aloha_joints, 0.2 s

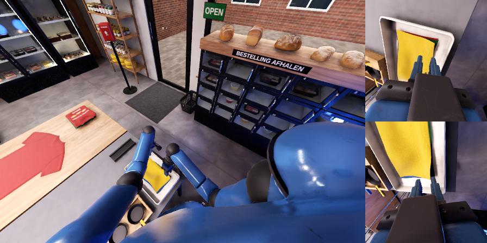R joints -21 -1 101 17 -102 -6, 373 -32 84, -15 26 -96, 48 -82 -29, 24. L joints -23 33 51 -11 -98 53, 545 69 78, -15 27 -95, 48 -82 -31, 20. Torso joints 781. Base. Camera 103 -29 903, 60 -23 -77, -36 -93 0
[-0.393, 0.573, 0.892, -0.195, -1.715, 0.920, 0.21, -0.373, -0.019, 1.757, 0.302, -1.772, -0.101, 0.26, 0.781, 0.000, 0.000, 0.000]

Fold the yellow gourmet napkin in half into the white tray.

[-0.371, 0.504, 1.097, -0.160, -1.793, 0.881, 0.29, -0.440, -0.016, 1.853, 0.220, -1.846, -0.039, 0.31, 0.781, 0.000, 0.000, 0.000]
